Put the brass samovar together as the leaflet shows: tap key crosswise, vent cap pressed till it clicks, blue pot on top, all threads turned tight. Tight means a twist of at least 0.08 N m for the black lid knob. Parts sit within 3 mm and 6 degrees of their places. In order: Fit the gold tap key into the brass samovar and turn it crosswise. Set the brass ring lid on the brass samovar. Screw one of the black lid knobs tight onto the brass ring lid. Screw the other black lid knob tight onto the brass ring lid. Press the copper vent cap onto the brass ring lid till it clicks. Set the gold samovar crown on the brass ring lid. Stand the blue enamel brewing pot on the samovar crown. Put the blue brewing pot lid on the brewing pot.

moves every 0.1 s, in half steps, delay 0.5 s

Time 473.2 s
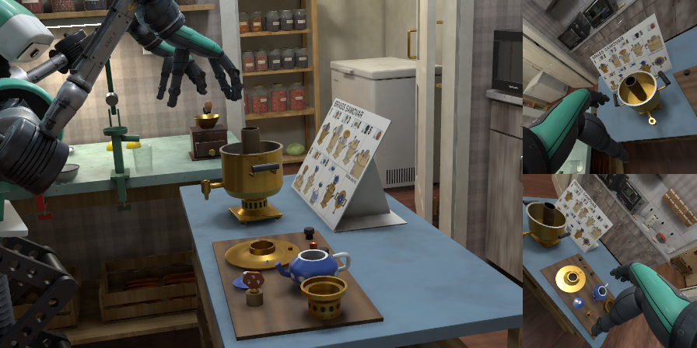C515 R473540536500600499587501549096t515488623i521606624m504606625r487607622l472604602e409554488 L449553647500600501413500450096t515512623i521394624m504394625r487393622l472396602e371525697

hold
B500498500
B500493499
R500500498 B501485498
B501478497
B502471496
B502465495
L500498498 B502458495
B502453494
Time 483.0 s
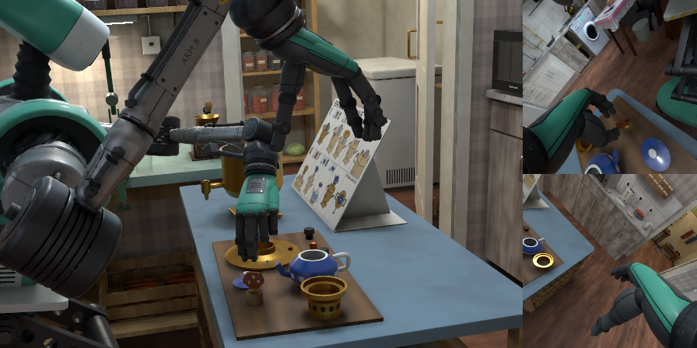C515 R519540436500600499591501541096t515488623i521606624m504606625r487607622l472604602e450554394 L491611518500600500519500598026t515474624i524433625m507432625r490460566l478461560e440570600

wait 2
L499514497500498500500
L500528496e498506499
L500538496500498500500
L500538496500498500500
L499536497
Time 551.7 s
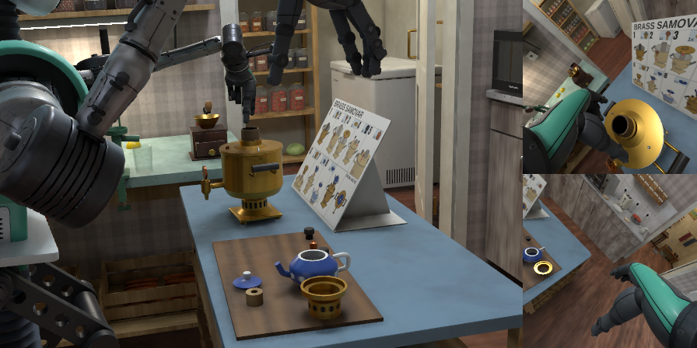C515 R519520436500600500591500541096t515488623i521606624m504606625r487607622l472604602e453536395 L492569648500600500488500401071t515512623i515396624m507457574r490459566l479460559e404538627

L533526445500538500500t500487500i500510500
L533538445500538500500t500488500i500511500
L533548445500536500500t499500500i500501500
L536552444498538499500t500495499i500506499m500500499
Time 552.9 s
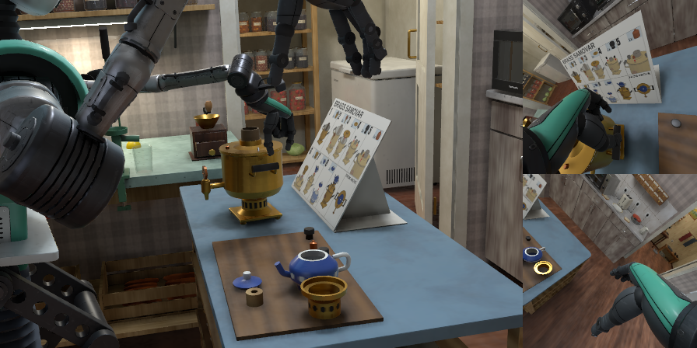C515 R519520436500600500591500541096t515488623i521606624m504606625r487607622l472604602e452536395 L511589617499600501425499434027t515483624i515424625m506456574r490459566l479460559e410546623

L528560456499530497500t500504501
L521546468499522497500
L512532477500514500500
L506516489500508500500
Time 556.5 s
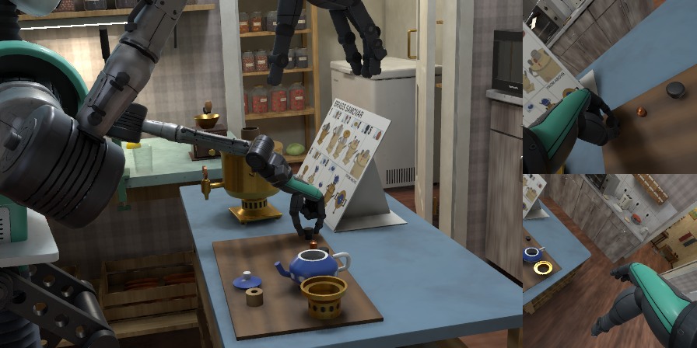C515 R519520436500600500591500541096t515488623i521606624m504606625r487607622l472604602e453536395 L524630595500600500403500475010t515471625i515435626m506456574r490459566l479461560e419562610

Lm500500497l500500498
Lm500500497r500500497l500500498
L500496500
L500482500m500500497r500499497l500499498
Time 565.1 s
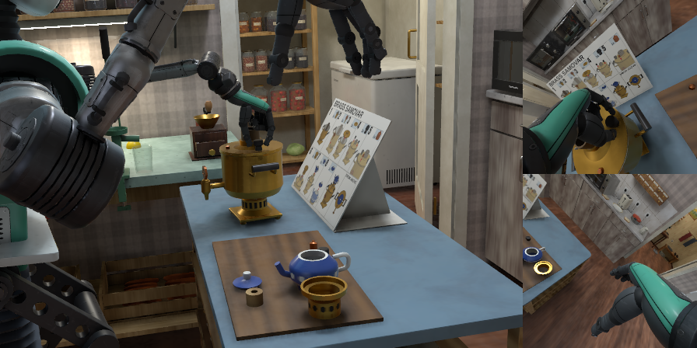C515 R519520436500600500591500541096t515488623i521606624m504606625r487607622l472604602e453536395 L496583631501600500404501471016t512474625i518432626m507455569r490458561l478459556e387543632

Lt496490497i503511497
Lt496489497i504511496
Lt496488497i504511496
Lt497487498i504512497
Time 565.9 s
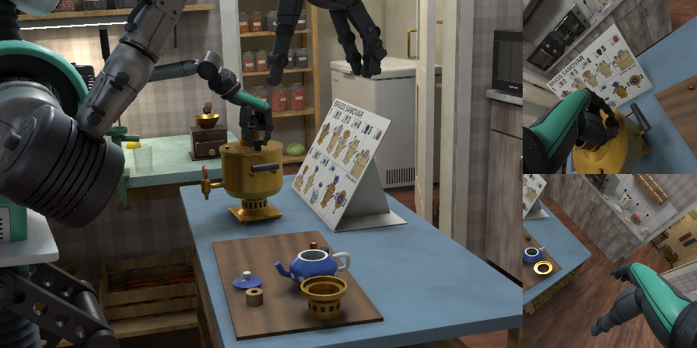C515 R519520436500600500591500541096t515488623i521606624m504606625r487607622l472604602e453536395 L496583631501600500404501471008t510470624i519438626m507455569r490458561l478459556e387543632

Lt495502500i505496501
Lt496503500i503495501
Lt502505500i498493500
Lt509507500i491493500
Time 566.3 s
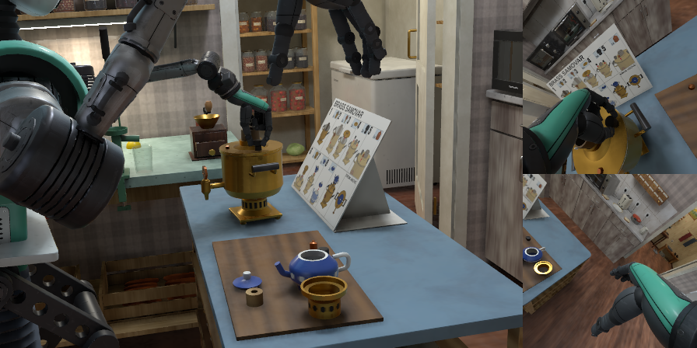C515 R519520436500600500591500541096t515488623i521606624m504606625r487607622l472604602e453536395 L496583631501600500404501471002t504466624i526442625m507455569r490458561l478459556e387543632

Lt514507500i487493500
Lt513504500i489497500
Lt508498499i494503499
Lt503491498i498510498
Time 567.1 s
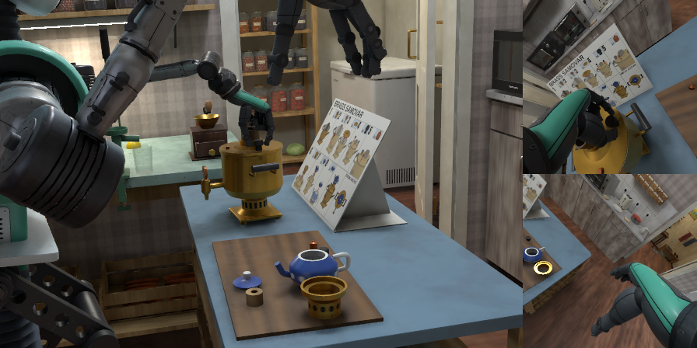C515 R519520436500600500591500541096t515488623i521606624m504606625r487607622l472604602e453536395 L496583631501600500404501471015t514474625i517432626m507455569r490458561l478459556e387543632

Lt497490498i504511497
Lt496488498i504511497
Lt496487498i504512497
Lt497487498i503512497
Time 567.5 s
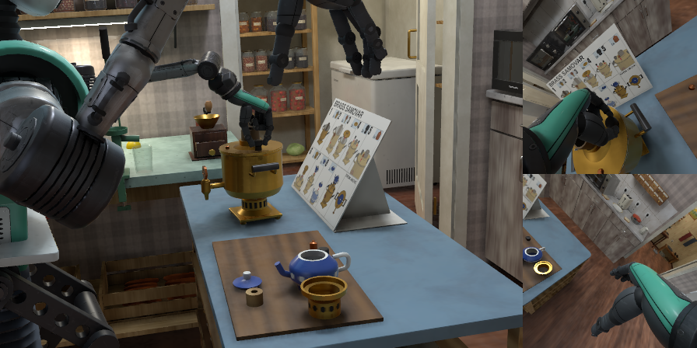C515 R519520436500600500591500541096t515488623i521606624m504606625r487607622l472604602e452536395 L497583631501600500404501471009t515469624i515436626m507455569r490458561l478459556e388543632

Lt499487498i502512497
Lt500487498i500511497
Lt496498499i503501500
Lt495501499i505497500
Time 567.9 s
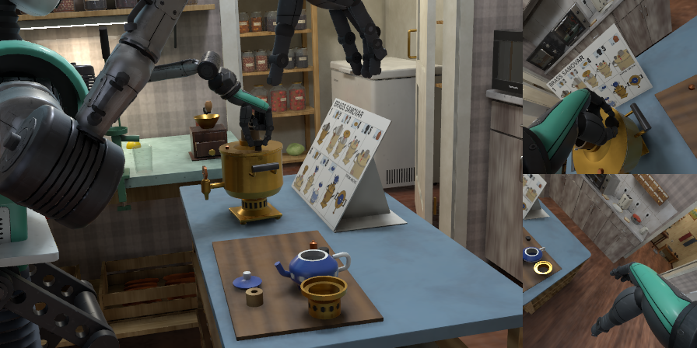C515 R519520436500600500591500541096t515488623i521606624m504606625r487607622l472604602e453536395 L496583631501600500404501471007t510469625i521438626m507455569r490458561l478459556e387543632

Lt495502499i505496500
Lt500504500i501494500
Lt507507500i494493500
Lt513507500i488493500
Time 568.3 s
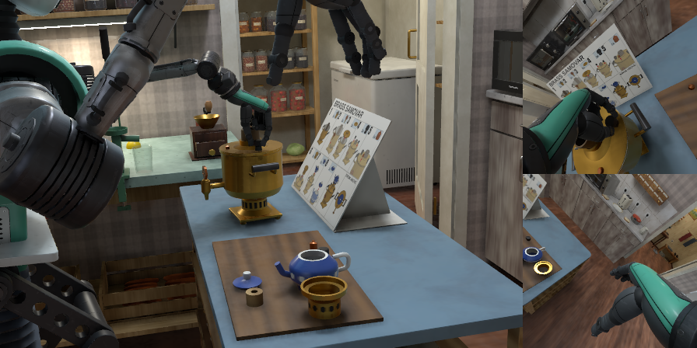C515 R519520436500600500591500541096t515488623i521606624m504606625r487607622l472604602e453536395 L496583631501600500404501471001t503465625i526443625m507455569r490458561l478459556e387543632

Lt514506500i487495500
Lt509500500i491501500
Lt504494499i496507499
Lt502488498i500512498
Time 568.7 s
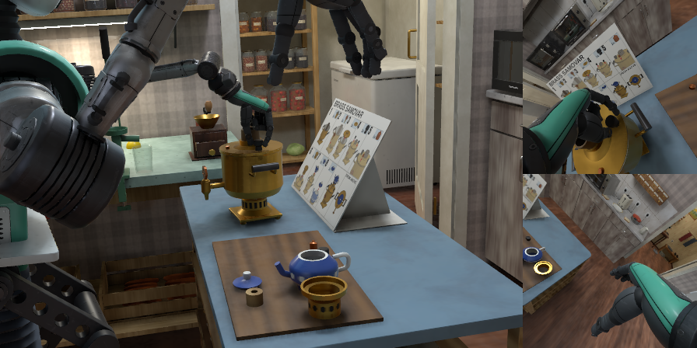C515 R519520436500600500591500541096t515488623i521606624m504606625r487607622l472604602e453536395 L496583632501600500404501471007t500469624i530438625m507455569r490458561l478459556e387543632

Lt499488498i502513498
Lt498490498
Lt497490498
Lt497490498i503511497
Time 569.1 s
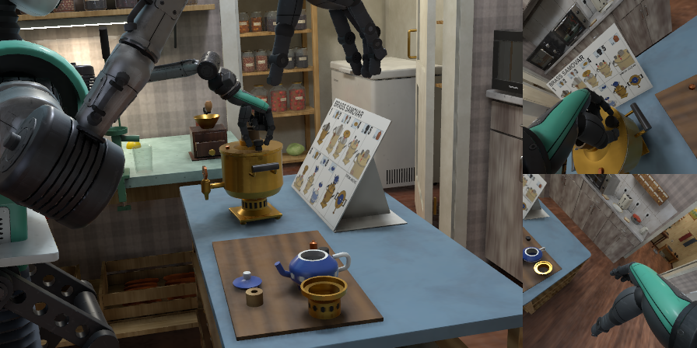C515 R519520436500600500591500541096t515488623i521606624m504606625r487607622l472604602e453536395 L496583631501600500404501471014t515474624i516433625m507455569r490458561l478459556e387543632

Lt496489498i504512497
Lt496488498i505512497
Lt497487498i504512497
Lt498486498i502512497
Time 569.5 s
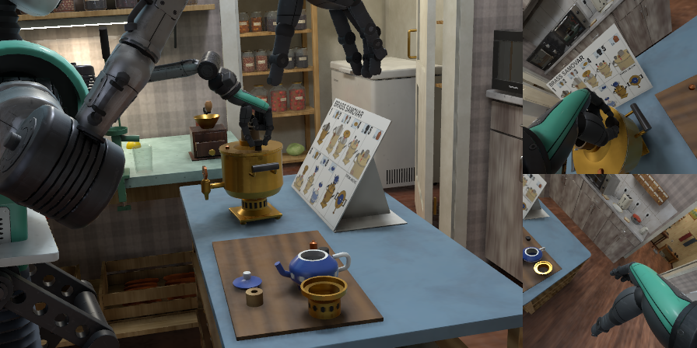C515 R519520436500600500591500541096t515488623i521606624m504606625r487607622l472604602e452536395 L497583631501600500404501471008t514469624i516436626m507455569r490458561l478459556e387543632

Li501512497
Lt497497500i503502500
Lt496500500i504499500
Lt496502500i505496500
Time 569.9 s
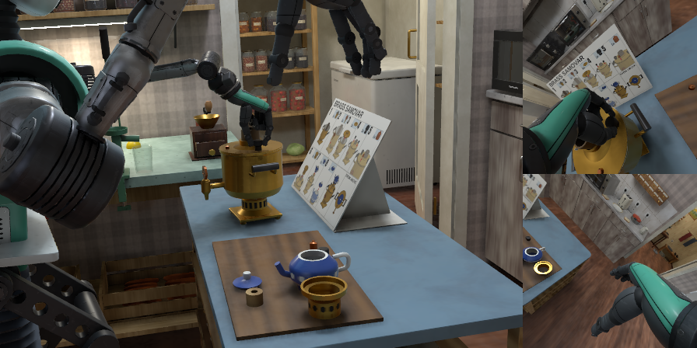C515 R519520436500600500591500541096t515488623i521606624m504606625r487607622l472604602e453536395 L496583631501600500404501471006t508468625i522439626m507455569r490458561l478459556e387543632

Lt498503500i502495500
Lt504506500i496493500
Lt511508500i490493500
Lt514507500i487494500
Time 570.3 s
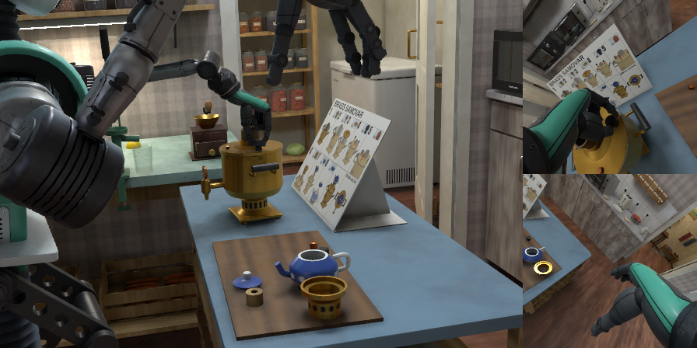C515 R519520436500600500591500541096t515488623i521606624m504606625r487607622l472604602e453536395 L496583631501600500404501471002t502466625i527442626m507455569r490458561l478459556e387543632

Lt511503499i490498499
Lt506496499i494505499
Lt503489498i499511498
Lt502487498i501513498
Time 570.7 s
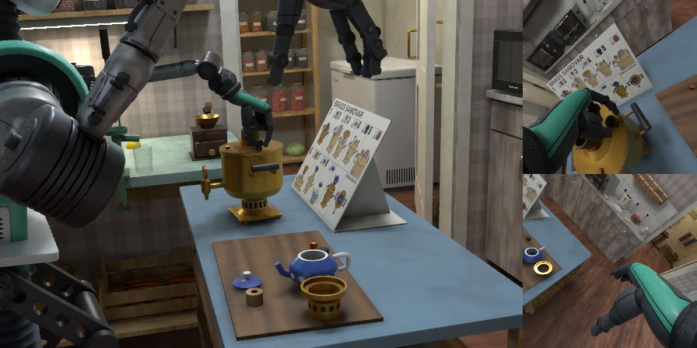C515 R519520436500600500591500541096t515488623i521606624m504606625r487607622l472604602e453536395 L496583632501600500404501471009t502470625i528436626m507455569r490458561l478459556e387543632

Lt499490498
Lt498491498i503511498
Lt497490498
Lt496489498i504511497
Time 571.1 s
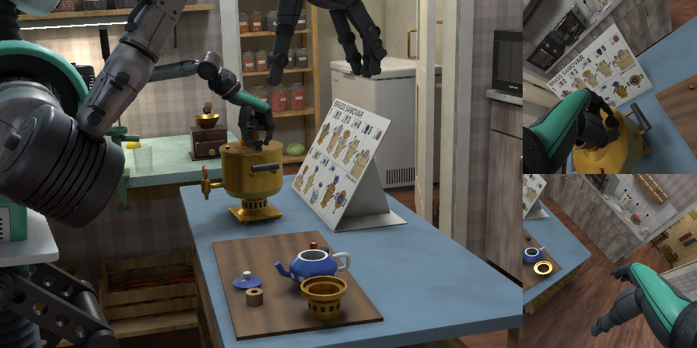C515 R519520436500600500591500541096t515488623i521606624m504606625r487607622l472604602e453536395 L497583631501600500404501471012t515472624i515434625m507455569r490458561l478459556e387543632

Lt496488498i504512497
Lt497487498i504512497
Lt498487498i503512497
Lt500487498i502512497
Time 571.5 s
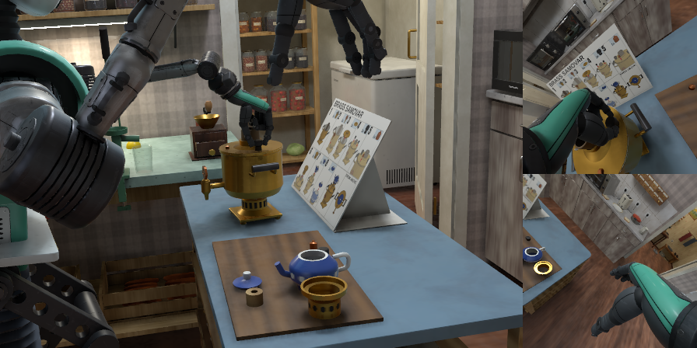C515 R519520436500600500591500541096t515488623i521606624m504606625r487607622l472604602e453536395 L497583631501600500404501471009t514470624i517436626m507455569r490458561l478459556e387543632

Lt501487498
Lt497499500i503500500
Lt495502500i504496500
Li504495500
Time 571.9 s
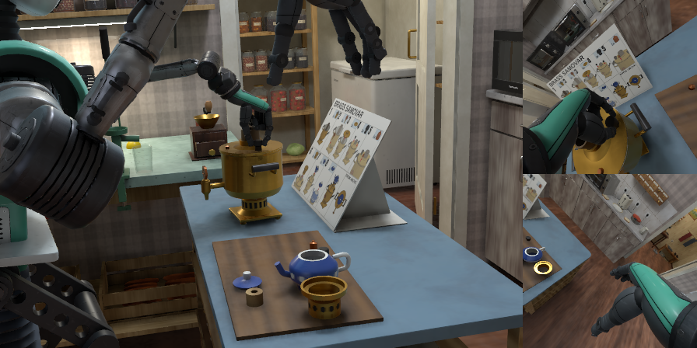C515 R519520436500600500591500541096t515488623i521606624m504606625r487607622l472604602e453536395 L496583631501600500404501471005t506468625i523440626m507455569r490458561l478459556e387543632

Lt501505500i499494500
Lt508507500i492493500
Lt514508500i487493500
Lt513505499i488495500
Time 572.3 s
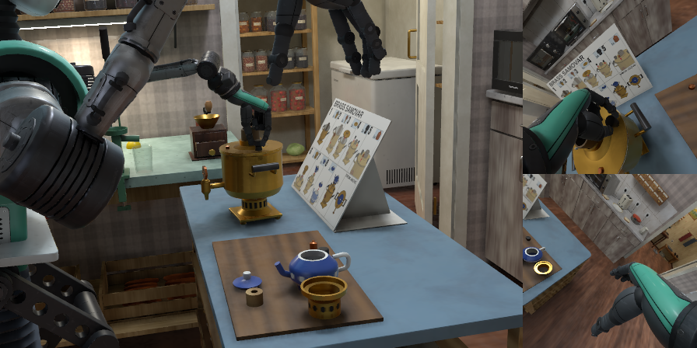C515 R519520436500600500591500541096t515488623i521606624m504606625r487607622l472604602e453536395 L496583631501600500404501471001t501466625i528443626m507455569r490458561l478459556e387543632

Lt509499499i493501500
Lt504492499i498508499
Lt501488498i500513498
Lt498489498i501513497
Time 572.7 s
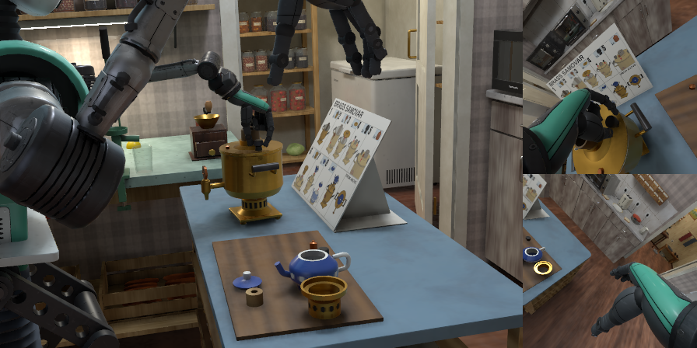C515 R519520436500600500591500541096t515488623i521606624m504606625r487607622l472604602e453536395 L496583632501600500404501471011t504471625i525435626m507455569r490458561l478459556e387543632

Li502511497
Lt497490498i503511497
Lt497490498i504511497
Lt496489498i504512497
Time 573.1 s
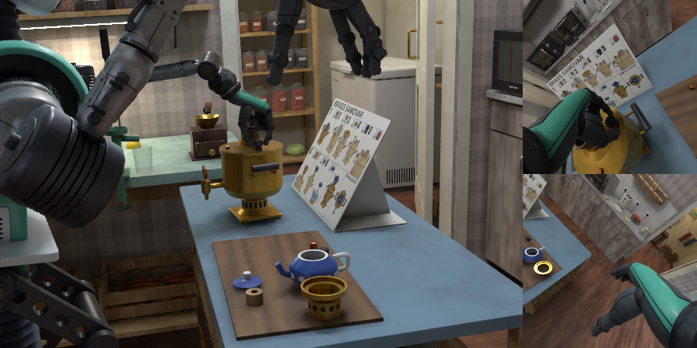C515 R519520436500600500591500541096t515488623i521606624m504606625r487607622l472604602e453536395 L497583631501600500404501471010t515470624i516435626m507455569r490458561l478459556e387543632

Lt496488498i504512497
Lt497487498i503512497
Lt499486498i502512497
Li501511497
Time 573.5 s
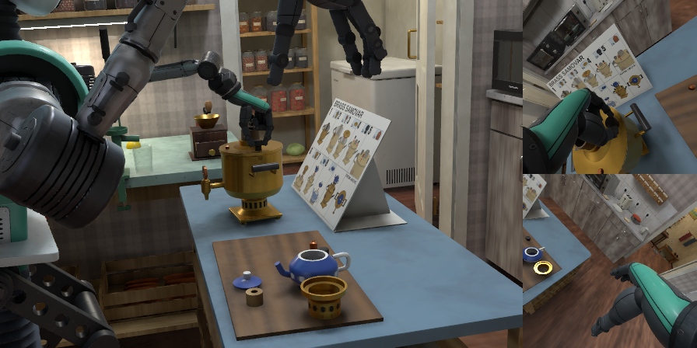C515 R519520436500600500591500541096t515488623i521606624m504606625r487607622l472604602e453536395 L497583631501600500404501471008t513469624i517436626m507455569r490458561l478459556e387543632

Lt496497500i503501500
Lt495500500i504498500
Lt495502499i505496500
Lt499503499i502495500
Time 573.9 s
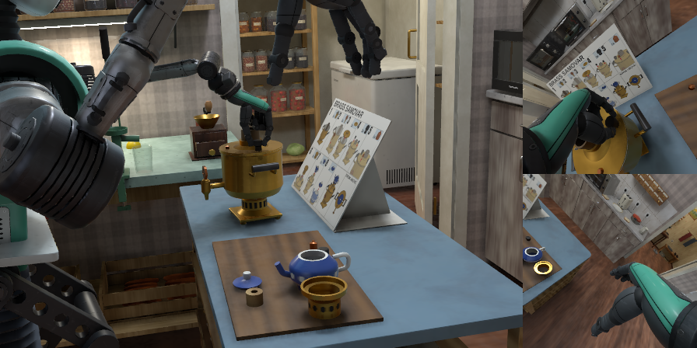C515 R519520436500600500591500541096t515488623i521606624m504606625r487607622l472604602e453536395 L496583631501600500404501471005t506468625i524440626m507455569r490458561l478459556e387543632

Lt505507500i495493500
Lt512508500i489493500
Lt514507500i486495500
Lt510501500i490500500
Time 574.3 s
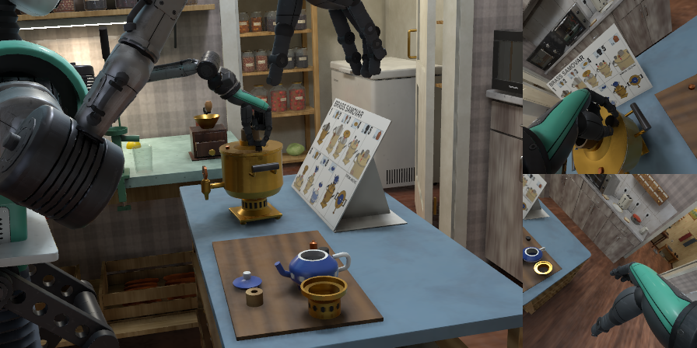C515 R519520436500600500591500541096t515488623i521606624m504606625r487607622l472604602e453536395 L496583631501600500404501470003t500466625i529441625m507455569r490458561l478459556e387543632

Lt506495499i496506499
Lt502489498i500511498
Lt501488498i501513498
Lt498490498i502511498
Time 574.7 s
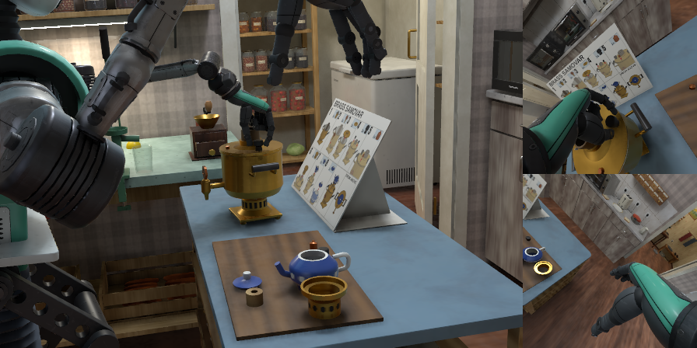C515 R519520436500600500591500541096t515488623i521606624m504606625r487607622l472604602e453536395 L496583632501600500404501471014t508473625i522433626m507455569r490458561l478459556e387543632

hold
Lt497490498i504511497
Lt496489498i504512497
Lt496488498i504512497
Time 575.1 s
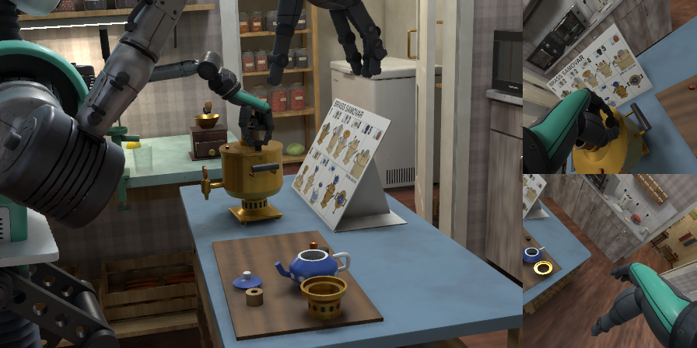C515 R519520436500600500591500541096t515488623i521606624m504606625r487607622l472604602e453536395 L497583631501600500404501471009t515470624i515436625m507455569r490458561l478459556e387543632

Lt497487498i504512497
Lt498486498i503512497
Li501512497
Lt501487498
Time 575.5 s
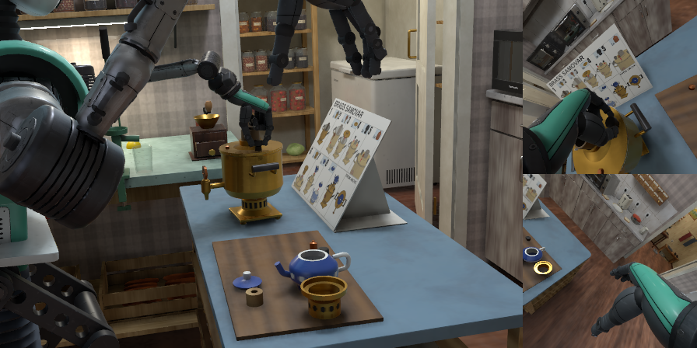C515 R519520436500600500591500541096t515488623i521606624m504606625r487607622l472604602e453536395 L497583631501600500404501471008t512469625i519437626m507455569r490458561l478459556e387543632

Lt496499500i503499500
Lt495502500i505496500
Lt497503499i504495500
Lt502505499i498493500
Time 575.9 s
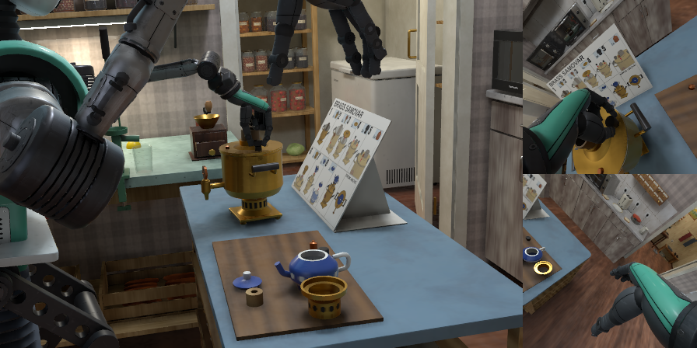C515 R519520436500600500591500541096t515488623i521606624m504606625r487607622l472604602e453536395 L496583631501600500404501471003t505466625i526442626m507455569r490458561l478459556e387543632

Lt509507500i491493500
Lt514507500i487493500
Lt513504500i489497500
Lt508498499i494503499
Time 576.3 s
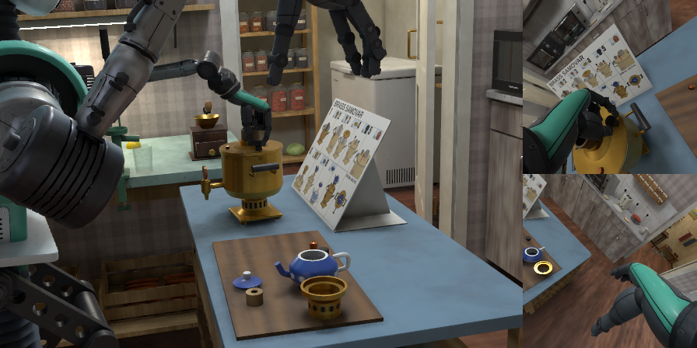C515 R519520436500600500591500541096t515488623i521606624m504606625r487607622l472604602e453536395 L496583631501600500404501470003t500466625i530441626m507455569r490458561l478459556e387543632

Lt503491499i498510499
Lt501488498i501513498
Lt498490498i501512498
Li502511497
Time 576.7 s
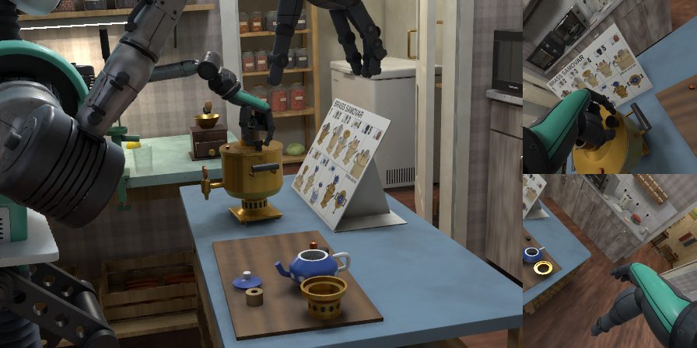C515 R519520436500600500591500541096t515488623i521606624m504606625r487607622l472604602e453536395 L496583631501600500404501471015t511473624i519432626m507455569r490458561l478459556e387543632

Lt497490498i503511497
Lt496490498i504511497
Lt496489498i505511497
Lt496488498i504512497
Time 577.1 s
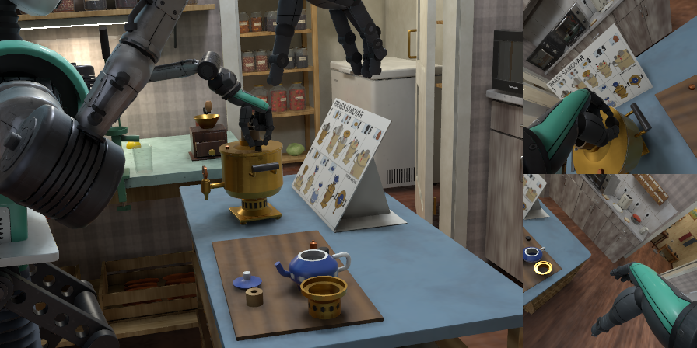C515 R519520436500600500591500541096t515488623i521606624m504606625r487607622l472604602e453536395 L497583631501600500404501471009t516469624i516436626m507455569r490458561l478459556e387543632

Lt497487498i503512497
Lt498486498i501512497
Li500511497
Lt496498500i503500500
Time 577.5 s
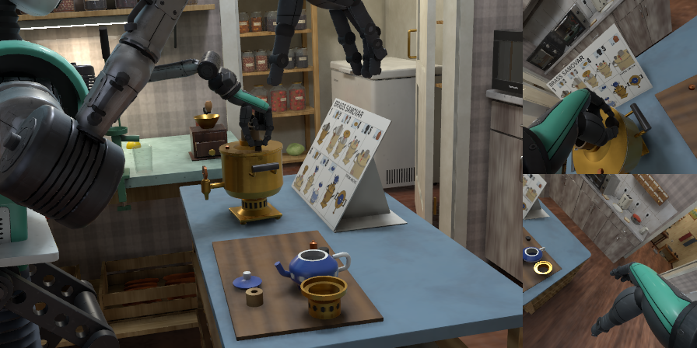C515 R519520436500600500591500541096t515488623i521606624m504606625r487607622l472604602e453536395 L496583631501600500404501471008t512469624i519437626m507455569r490458561l478459556e387543632

Lt496501500i505497500
Lt496502500i505496500
Lt500504499i501494500
Lt506507499i493493500
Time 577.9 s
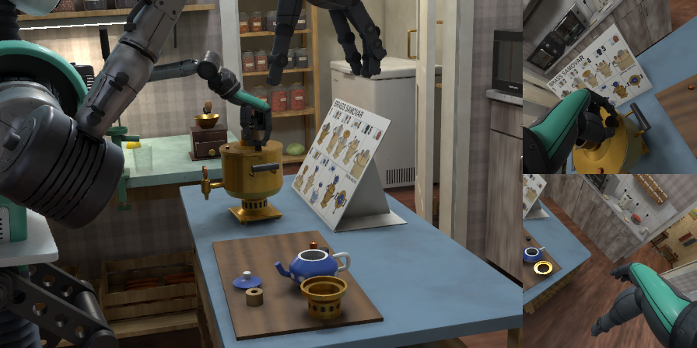C515 R519520436500600500591500541096t515488623i521606624m504606625r487607622l472604602e453536395 L496583631501600500404501471002t504466625i526442625m507455569r490458561l478459556e387543632

Lt512508500i487492500
Lt514506500i487495500
Lt510500500i492500500
Lt505493499i497507499
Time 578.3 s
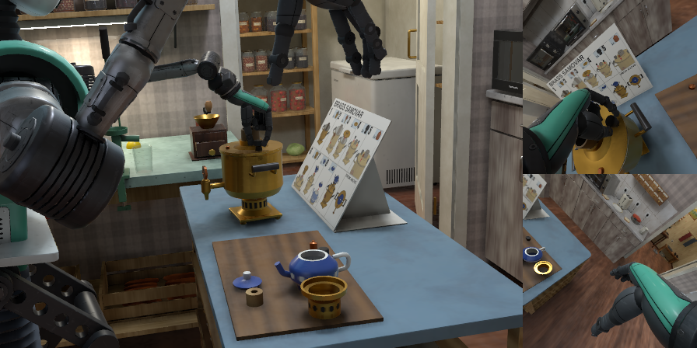C515 R519520436500600500591500541096t515488623i521606624m504606625r487607622l472604602e453536395 L496583632501600500404501470004t499467625i531440625m507455569r490458561l478459556e387543632

Lt501488498i500512498
Lt498489498i501513498
Lt498491498i502511498
Lt498491498i503511497
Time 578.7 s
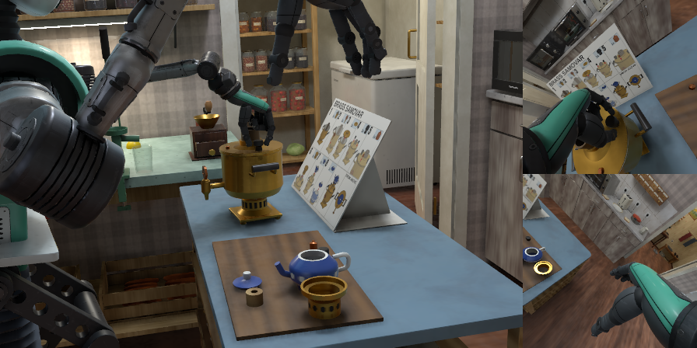C515 R519520436500600500591500541096t515488623i521606624m504606625r487607622l472604602e453536395 L496583631501600500404501471016t513474624i517432625m507455569r490458561l478459556e387543632

Lt497490498i504511497
Lt496489498i504511497
Lt496488498i504512497
Lt497487498i503512497
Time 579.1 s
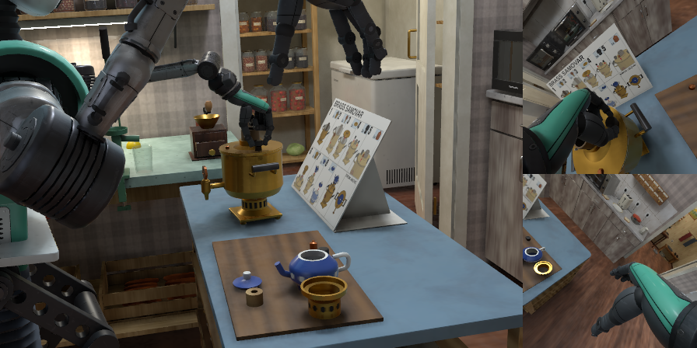C515 R519520436500600500591500541096t515488623i521606624m504606625r487607622l472604602e453536395 L497583631501600500404501471009t515469624i515436626m507455569r490458561l478459556e387543632

Lt499487498i502512497
Lt501487498i501511497
Lt497497500i504501500
Lt496500500i504499500
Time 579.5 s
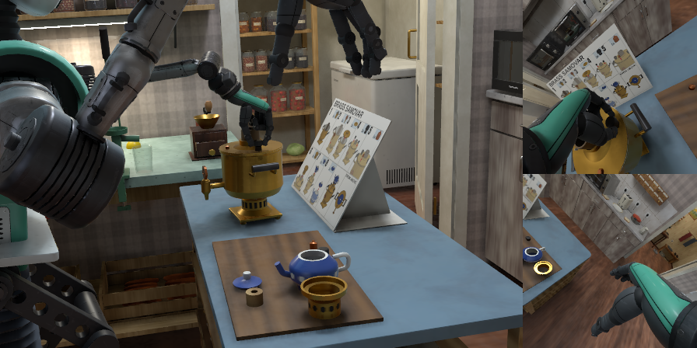C515 R519520436500600500591500541096t515488623i521606624m504606625r487607622l472604602e453536395 L496583631501600500404501471007t510469625i520438626m507455569r490458561l478459556e387543632

Lt495502500i505497500
Lt498503500i502496500
Lt504506500i497493500
Lt511507500i490492500
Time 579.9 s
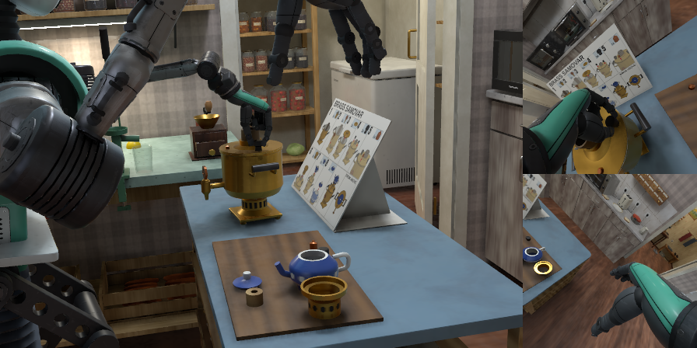C515 R519520436500600500591500541096t515488623i521606624m504606625r487607622l472604602e453536395 L496583631501600500404501471001t503465624i526442626m507455569r490458561l478459556e387543632

Lt514507500i486494500
Lt511503499i489498500
Lt506496499i494505499
Lt502490498i499511498
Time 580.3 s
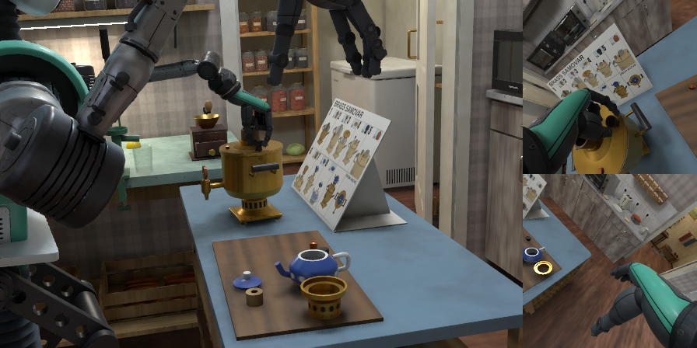C515 R519520436500600500591500541096t515488623i521606624m504606625r487607622l472604602e453536395 L496583632501600500404501471006t499468625i531439626m507455569r490458561l478459556e387543632

Lt501487498i501513498
Lt499490498i502511498
Lt498490498
Lt497490498i503511497
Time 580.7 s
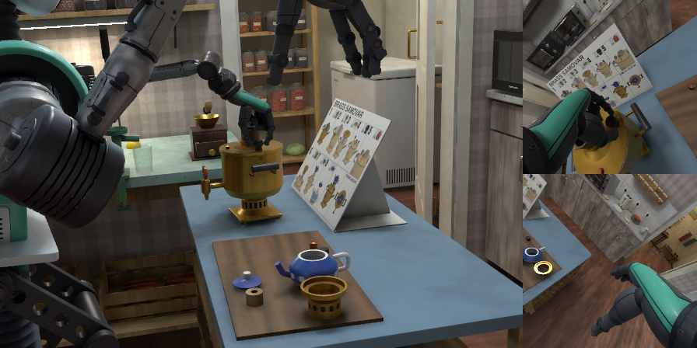C515 R519520436500600500591500541096t515488623i521606624m504606625r487607622l472604602e453536395 L496583631501600500404501471015t514474624i516432626m507455569r490458561l478459556e387543632

Lt496489498i504511497
Lt496488498i505512497
Lt497487498i505512497
Lt498487498i503512497
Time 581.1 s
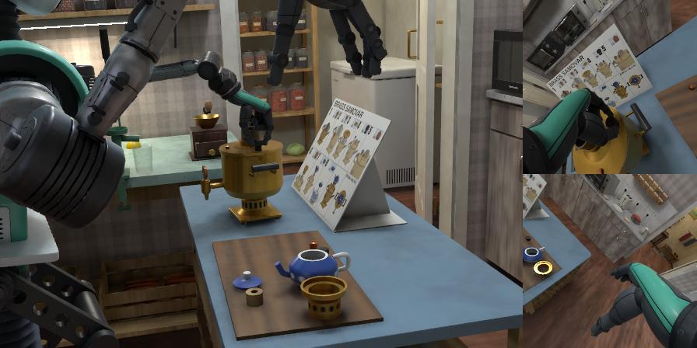C515 R519520436500600500591500541096t515488623i521606624m504606625r487607622l472604602e453536395 L497583631501600500404501471009t515469624i516436626m507455569r490458561l478459556e387543632

Lt500487498i501512497
Lt501487498
Lt496499500i503500500
Lt495501500i505497500
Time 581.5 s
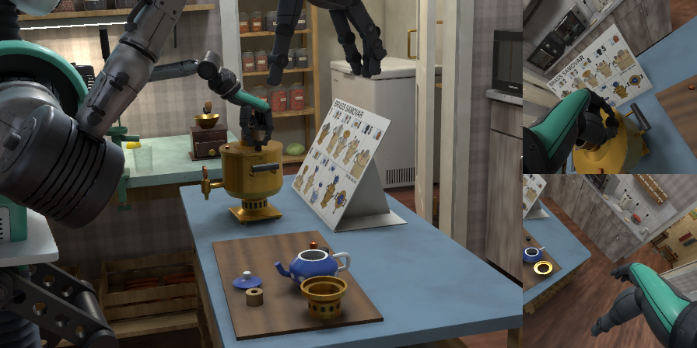C515 R519520436500600500591500541096t515488623i521606624m504606625r487607622l472604602e453536395 L496583631501600500404501471006t508468625i521438626m507455569r490458561l478459556e387543632

Lt496503500i504496500
Lt502505499i500494500
Lt508507500i492493500
Lt513507500i487493500
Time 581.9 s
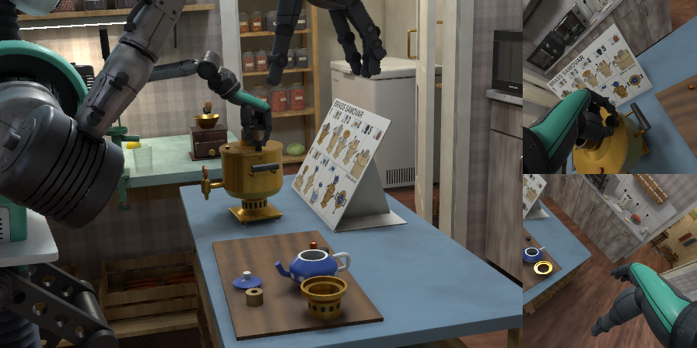C515 R519520436500600500591500541096t515488623i521606624m504606625r487607622l472604602e453536395 L496583631501600500404501471001t503465625i526443625m507455569r490458561l478459556e387543632

Lt513506500i488495500
Lt509499499i493502499
Lt504492499i498508499
Lt501487498i500513498
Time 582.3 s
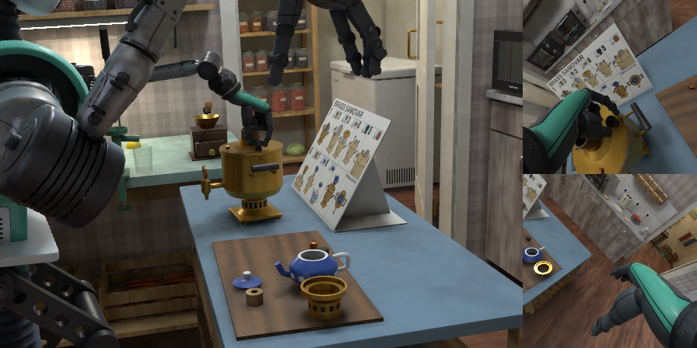C515 R519520436500600500591500541096t515488623i521606624m504606625r487607622l472604602e453536395 L496583632501600500404501471007t501469625i529437625m507455569r490458561l478459556e387543632

Lt498489498i501512498
Li502511498
Lt497490497i503511497
Li504511497
